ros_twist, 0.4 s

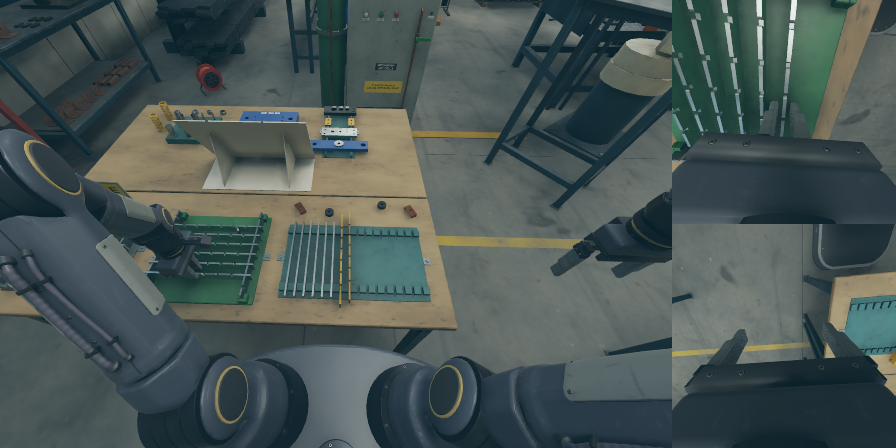R 294 -488 259, 0 0 -100, 0 100 0, 110. L 366 406 59, 0 0 -100, -100 1 0, 17. Base. Camera 46 2 722, 60 2 -80, 3 -100 0

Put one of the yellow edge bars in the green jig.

right_twist: {linear: {x: 0.000, y: 0.000, z: 0.000}, angular: {x: 0.00, y: 0.00, z: 0.00}}
right_gripper: {position: 0.110}
left_twist: {linear: {x: 0.008, y: -0.151, z: 0.062}, angular: {x: 0.00, y: -0.01, z: -0.58}}
left_gripper: {position: 0.017}
cmd_vel: {linear: {x: 0.000, y: 0.000}, angular: {z: 0.000}}
